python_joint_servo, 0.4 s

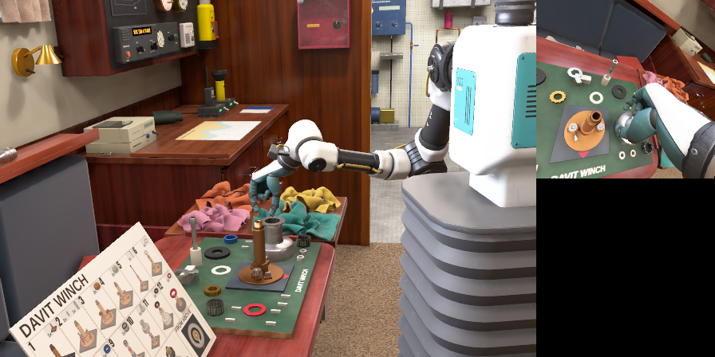R joints -8 38 119 10 -80 62, 405 -412 184, 10 8 -99, 74 -68 2, 20, tips 15 23 124, 15 71 125, 7 44 74, -9 40 66, -21 39 59. Torso joints 405. Base. Camera 477 971 677, -6 -96 -28, -100 7 -4
arm.servo_j([-0.134, 0.668, 2.073, 0.171, -1.388, 1.078])
arm.gripper.move(0.020)
arm.move_thumb(0.015, 0.023, 0.124)
arm.move_index(0.015, 0.071, 0.125)
arm.move_middle(0.007, 0.044, 0.074)
arm.move_ring(-0.009, 0.040, 0.066)
arm.move_little(-0.021, 0.039, 0.059)
torso.move(0.405)
base.move(0.000, 0.000, 0.000)

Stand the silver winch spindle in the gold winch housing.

arm.servo_j([-0.124, 0.664, 2.062, 0.173, -1.386, 1.071])
arm.gripper.move(0.019)
arm.move_index(0.015, 0.070, 0.125)
arm.move_middle(0.006, 0.044, 0.074)
arm.move_ring(-0.010, 0.040, 0.066)
base.move(-0.002, 0.000, -0.001)
